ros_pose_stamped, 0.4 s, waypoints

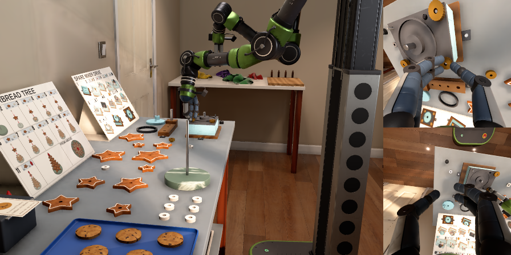R 413 -294 1150, 3 -1 -100, -11 99 -2, 27, tips 0 -23 145, 12 21 146, -12 21 146. L 520 -52 941, -12 -28 -95, 36 88 -31, 10, tips 0 14 146, 12 -14 147, -12 -13 147. Base. Camera 444 1555 1302, 4 -97 -25, -100 -5 1
right_pose: {position: {x: 0.4126, y: -0.2945, z: 1.1498}, orientation: {x: -0.054, y: 0.998, z: -0.007, w: 0.013}}
right_gripper: {position: 0.0266}
right_thumb: {thumb_x: 0.0000, thumb_y: -0.0227, thumb_z: 0.1453}
right_index: {index_x: 0.0115, index_y: 0.0210, index_z: 0.1463}
right_middle: {middle_x: -0.0115, middle_y: 0.0210, middle_z: 0.1465}
left_pose: {position: {x: 0.5204, y: -0.0517, z: 0.9406}, orientation: {x: -0.191, y: -0.969, z: 0.154, w: 0.033}}
left_gripper: {position: 0.0104}
left_thumb: {thumb_x: 0.0000, thumb_y: 0.0141, thumb_z: 0.1457}
left_index: {index_x: 0.0115, index_y: -0.0137, index_z: 0.1473}
left_middle: {middle_x: -0.0115, middle_y: -0.0132, middle_z: 0.1471}
base: {forward: 0.0000, left: 0.0000, turn_left: 0.000}

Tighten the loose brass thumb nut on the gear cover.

right_pose: {position: {x: 0.4121, y: -0.2951, z: 1.1498}, orientation: {x: -0.054, y: 0.998, z: -0.007, w: 0.013}}
right_gripper: {position: 0.0270}
right_thumb: {thumb_x: 0.0000, thumb_y: -0.0229, thumb_z: 0.1454}
right_index: {index_x: 0.0115, index_y: 0.0211, index_z: 0.1462}
right_middle: {middle_x: -0.0115, middle_y: 0.0206, middle_z: 0.1462}
left_pose: {position: {x: 0.5236, y: -0.0582, z: 0.9408}, orientation: {x: -0.678, y: -0.719, z: 0.109, w: 0.106}}
left_gripper: {position: 0.0000}
left_thumb: {thumb_x: 0.0000, thumb_y: 0.0019, thumb_z: 0.1410}
left_index: {index_x: 0.0115, index_y: -0.0043, index_z: 0.1435}
left_middle: {middle_x: -0.0115, middle_y: -0.0035, middle_z: 0.1431}
base: {forward: -0.0001, left: -0.0001, turn_left: 0.000}
